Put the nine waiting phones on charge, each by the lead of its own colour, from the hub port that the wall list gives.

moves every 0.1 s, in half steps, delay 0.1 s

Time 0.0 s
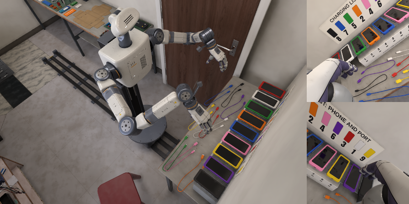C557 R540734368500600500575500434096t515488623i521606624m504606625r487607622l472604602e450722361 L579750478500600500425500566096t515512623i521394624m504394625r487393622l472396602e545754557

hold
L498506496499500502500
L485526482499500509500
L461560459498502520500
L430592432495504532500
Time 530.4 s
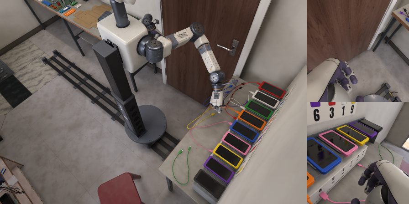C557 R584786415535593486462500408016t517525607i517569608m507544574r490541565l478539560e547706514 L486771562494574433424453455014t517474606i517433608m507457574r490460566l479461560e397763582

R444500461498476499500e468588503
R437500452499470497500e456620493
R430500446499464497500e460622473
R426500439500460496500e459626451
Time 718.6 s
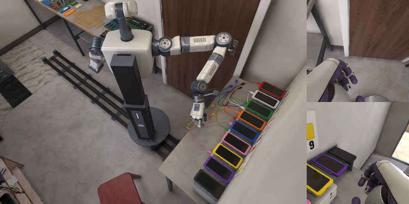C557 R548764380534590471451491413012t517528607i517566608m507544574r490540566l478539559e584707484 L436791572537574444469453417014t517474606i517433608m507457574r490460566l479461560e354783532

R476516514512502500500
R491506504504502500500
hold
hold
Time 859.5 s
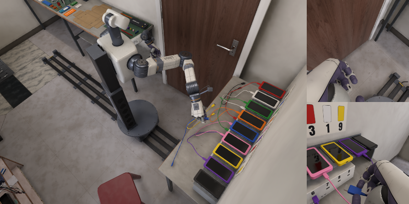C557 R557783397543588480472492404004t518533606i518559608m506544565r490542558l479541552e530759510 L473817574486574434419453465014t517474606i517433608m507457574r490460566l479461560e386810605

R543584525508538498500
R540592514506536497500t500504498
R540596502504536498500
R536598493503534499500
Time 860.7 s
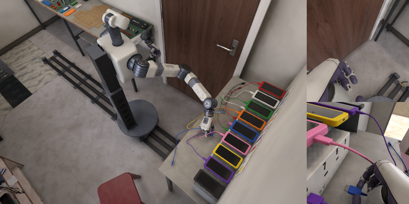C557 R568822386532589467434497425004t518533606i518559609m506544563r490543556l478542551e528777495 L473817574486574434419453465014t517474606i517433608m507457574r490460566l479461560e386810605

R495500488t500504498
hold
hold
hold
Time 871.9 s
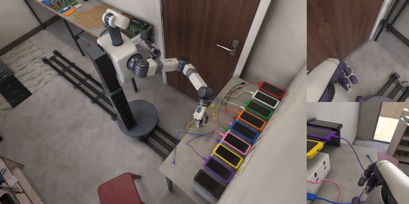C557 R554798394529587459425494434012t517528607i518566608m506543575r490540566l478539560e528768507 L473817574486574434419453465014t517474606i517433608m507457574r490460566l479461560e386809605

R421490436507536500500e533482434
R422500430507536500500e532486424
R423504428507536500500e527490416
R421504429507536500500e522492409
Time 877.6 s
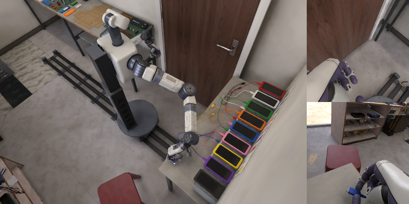C557 R503820344498593463400500505003t518532606i519555608m507544565r490542558l478541553e531769444 L473817574486574435419453465014t517474606i517433608m507457574r490460566l479461560e386810605

R513396517500492500500t500503499i501494497e523462525
R513392514499492502500t500504498i501493496m500500499r500500499l500500499e520462521
R518396517499492502500r500501499
R534410529500486500500t500505497i501492495m500500498l500501499
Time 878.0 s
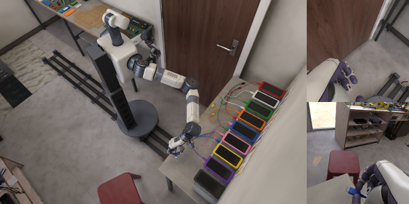C557 R506798348500593462400500500002t518533607i519555609m507544564r490542557l478541552e535762449 L473817574486574434419453465014t517474606i517433608m507457574r490460566l479461560e386810605

R551430543500480500500t500505496i501491494r500501499
R570458554499476502500t500506496i502490494
R582484561499474502500t500503497i502493496
R588498564500472500500t500502498i501494496m500501500e509502586
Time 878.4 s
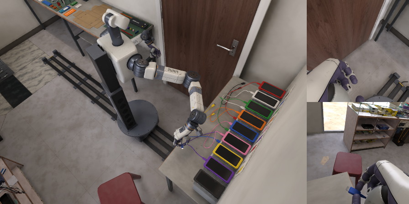C557 R517785357505592462401499485002t518533607i519556609m507544563r490543556l478542551e538758459 L472817574486574434419453465014t517474606i517433608m507457574r490460566l479461560e386810605

R588502564500472500500t500501499m500500501e505498584
R588500564499472502500r500499501l501499501
R586500563499472502500i501494497m500500502
R587502566500470500500
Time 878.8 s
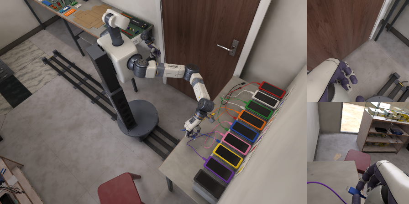C557 R538785372513592464407498463002t518533607i519556609m507545564r490542557l479541552e539760479 L473817574486574434419453465014t517474606i517433608m507457574r490460566l479461560e386810605

R586502563500470500500
R586500563500472500500e489498559
R586500563500472500500e490494554
R586500563500472500500e489494551
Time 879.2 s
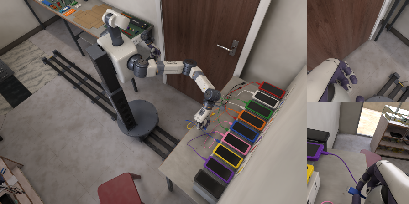C557 R554785384519592466415498447002t518533607i518556609m507545565r490542557l479541552e537760489 L473817574486574434419453465014t517474606i517433608m507457574r490460566l479461560e386810605

R586500563498472499500e489498544
R586500563498472499500e489498540
R585506560500472500500e491496532
R584522546500476500500
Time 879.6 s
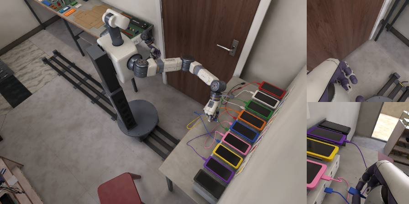C557 R572785398525592470428497431002t518533607i518556609m507545565r490542557l479541552e535759499 L473817574486574434419453465014t517474606i517433608m507457574r490460566l479461560e386810605

R582542526500480500500
R562558501500488500500t499502498
R538558485
R518536485i501493496
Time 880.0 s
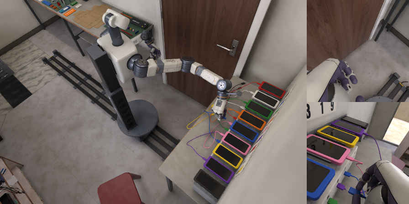C557 R587794402528592473437497423002t518533607i518556609m507545565r490542557l479541552e534762498 L473817574486574434419453465014t517474606i517433608m507457574r490460566l479461560e386810605

Rt499501498i501494496
hold
hold
hold
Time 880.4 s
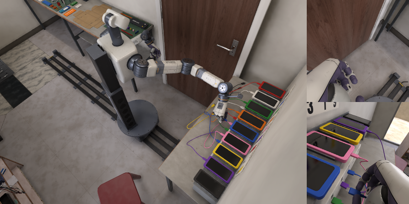C557 R588797401528592473437497423003t517532606i519555608m507545565r490542557l479541552e535764495 L472817574486574434419453465014t517474606i517433608m507457574r490460566l479461560e386810605

hold
hold
R511500488501502503500
R522500478501504503500
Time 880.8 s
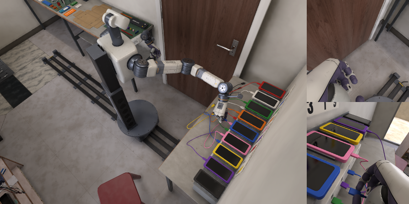C557 R589797401528592473436497423003t517532606i519555608m507545565r490542557l479541552e535764495 L473817574486574434419453465014t517474606i517433608m507457574r490460566l479461560e386810605

R524500474501504503500
R520500481502502501500
R510498490
hold
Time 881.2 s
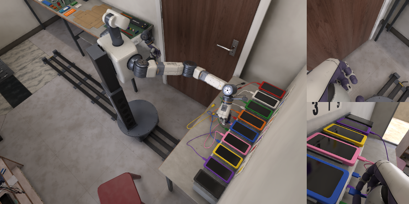C557 R593797396526593473435497424003t517532606i519555608m507545565r490542557l479541552e537762487 L473817574486574434419453465014t517474606i517433608m507457574r490460566l479461560e386810605

hold
hold
hold
hold
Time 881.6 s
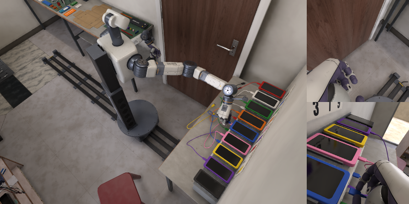C557 R593797396526593473435497424003t517532606i519555608m507545565r490542557l479541552e537762487 L473817574486574434419453465014t517474606i517433608m507457574r490460566l479461560e386810605

hold
hold
hold
hold
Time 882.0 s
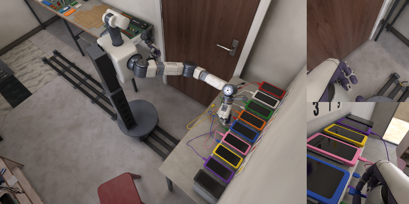C557 R593797396526593473435497424003t517532606i519555608m507545565r490542557l479541552e537762487 L473817574486574434419453465014t517474606i517433608m507457574r490460566l479461560e386810605

hold
hold
hold
R502500501502504504500
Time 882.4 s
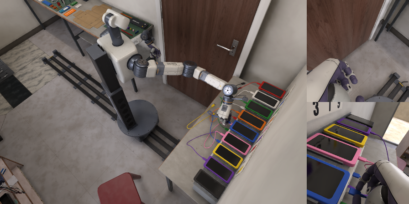C557 R593797396526593473435497424003t517532606i519555608m507545565r490542557l479541552e537762487 L473817574486574434419453465014t517474606i517433608m507457574r490460566l479461560e386810605

R503500499504506505500
R505500496502504504500
R505500496
R505500496
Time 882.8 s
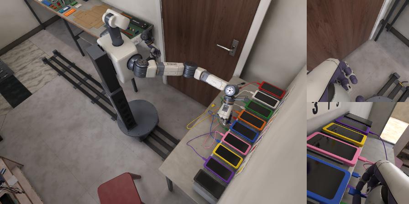C557 R594797396523594474433496426003t517532606i519555608m507545565r490542557l479541552e538761484 L473817574486574434419453465014t517474606i517433608m507457574r490460566l479461560e386810605

R505500496
R505500496
Rt501502499
R503500499t501503499i501493497
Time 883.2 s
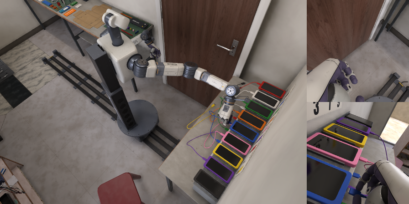C557 R594797395523594474433496426003t516532606i519555608m507545565r490542557l479541552e538760483 L472817574486574434419453465014t517474606i517433608m507457574r490460566l479461560e386810605

Ri502493496m500500499r499501499l500500499
Rt502504498i502492495l500501499
Rt502505497i502491494m500500498
Ri501490494r500500499
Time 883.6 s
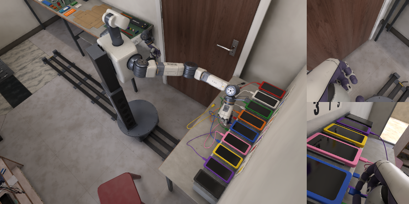C557 R594797395523594474433496426002t517533607i520555609m507545564r490543557l478542551e538760483 L472817574486574434419453465014t517474606i517433608m507457574r490460566l479461560e386810605

hold
Rt501506496
Ri502491494
hold
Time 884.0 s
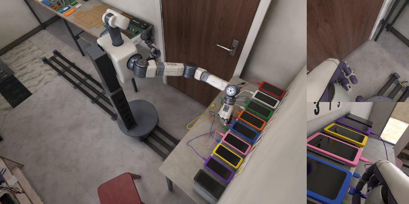C557 R595797395523594474433496426002t518533607i519555609m507545563r490543556l478542551e538760483 L472817574486574434419453465014t517474606i517433608m507457574r490460566l479461560e386810605

hold
hold
R503500499500502500500t502513492i504484489m500500501r500500501l500499501
R504500498500506500500t503523484i506476480m500500502
R506500497500508500500t504528478i507472474m500500501
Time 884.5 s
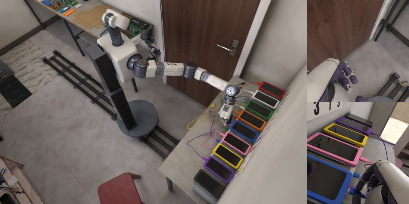C557 R595797396523594474433496426002t518533607i519555608m507545563r490543556l478542551e538760482 L472817574486574434419453465014t517474606i517433608m507457574r490460566l479461560e386810605

R507500495500508500500r500500499
Rt505530477i508471473m500500499l501501499
Ri508470473
hold
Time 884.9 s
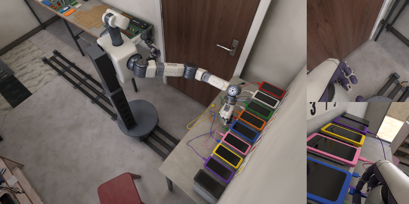C557 R595797395522594473429496430001t517534607i519556609m507545564r490543557l478541552e539759480 L472817574486574434419453465014t517474606i517433608m507457574r490460566l479461560e386810605

hold
R506500494502498501500
R509500492503496502500
R510502490503498502500
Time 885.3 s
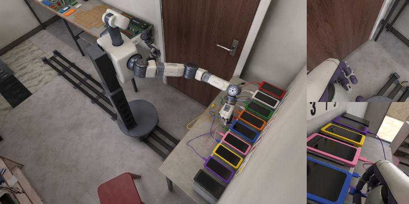C557 R595797395521594473429496429001t517535607i518556609m507545563r490543556l478542551e539759480 L472817574486574434419453465014t517474606i517433608m507457574r490460566l479461560e386810605

R513502489
hold
hold
hold
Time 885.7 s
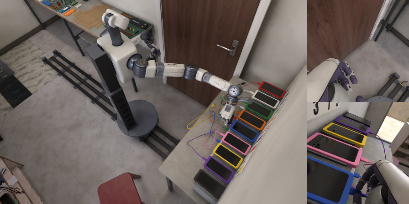C557 R596797395521595475430496429001t517535607i518557609m507545563r490543556l478542551e540758477 L472817574486574434419454465014t517474606i517433608m507457574r490460566l479461560e386810605

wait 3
R509502492
R510502490
R511502488
hold
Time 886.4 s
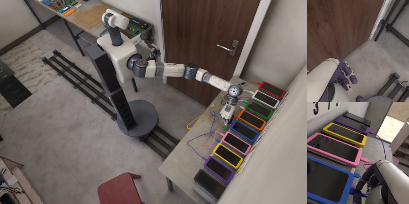C557 R596797395521595475430497429001t517535607i518557609m507545563r490543556l478542551e540758477 L472817574486574434419454465014t517474606i517433608m507457574r490460566l479461560e386810605

R511504488
hold
hold
hold
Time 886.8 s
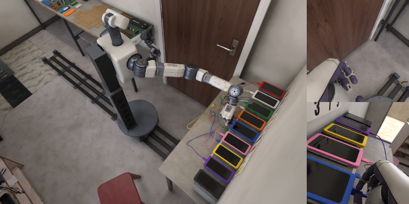C557 R597796394521595475430496429001t516535607i518557609m507545563r490543556l478542551e540758476 L472817574486574434419454465014t517474606i517433608m507457574r490460566l479461560e386810605

R505502496t505523484i506474481e502492501
R500500500500500500500t502509496i502490495
R499500502t500499500i500501500
Rt500497499i500504499
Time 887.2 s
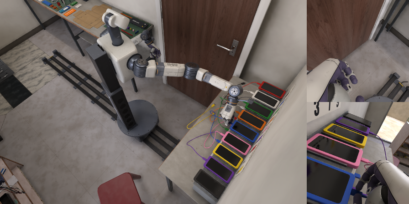C557 R596796394521595475430497429001t516535607i518557610m507545563r490543556l478542551e540757478 L473817574486574434419453465014t517474606i517433608m507457574r490460566l479461560e386810605

Rt500495500i499506499
R499500502t501492500i499510499m500499505r500499502l500498502
R493498505t501495500i499506499m500498507r500498506l501497503
R486496513t501498500m500498507r500499504l500499504
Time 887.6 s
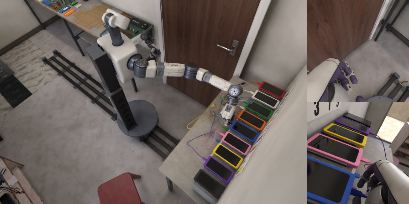C557 R596796395521595475430497429011t516528607i518565609m507544566r490542557l478541552e540757478 L473817574486574434419453465014t517474606i517433608m507457574r490460566l479461560e386810605

R479490520m500500506r500499503l500499503
R475488523t501501500r500500502
R482492515m500501503l500500502
Rr500500502l501500502
